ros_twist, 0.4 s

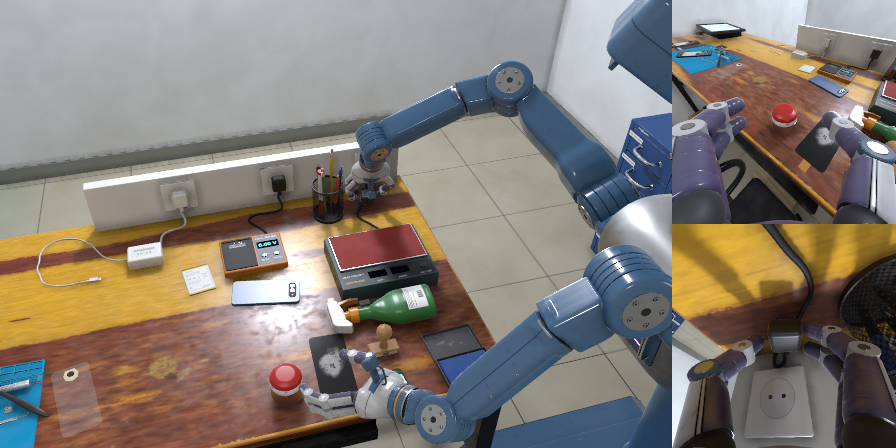R 458 -654 44, -8 -38 -92, 98 -19 0, 44, tips 0 -31 145, 12 30 147, -12 30 147. L 714 -46 151, 58 -75 -31, -79 -61 0, 86, tips 0 52 146, 12 -51 147, -12 -51 147. Camera 864 622 1061, -19 -74 -64, -97 25 -1

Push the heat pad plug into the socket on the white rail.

right_twist: {linear: {x: 0.000, y: 0.000, z: 0.000}, angular: {x: 0.00, y: 0.00, z: 0.00}}
right_gripper: {position: 0.019}
right_thumb: {thumb_x: 0.000, thumb_y: 0.003, thumb_z: 0.001}
right_index: {index_x: 0.000, index_y: 0.001, index_z: 0.001}
right_middle: {middle_x: 0.000, middle_y: 0.001, middle_z: 0.001}
left_twist: {linear: {x: 0.000, y: 0.000, z: 0.000}, angular: {x: 0.00, y: 0.00, z: 0.00}}
left_gripper: {position: 0.086}
left_thumb: {thumb_x: 0.000, thumb_y: 0.000, thumb_z: 0.000}
left_index: {index_x: 0.000, index_y: 0.000, index_z: 0.000}
left_middle: {middle_x: 0.000, middle_y: 0.000, middle_z: 0.000}
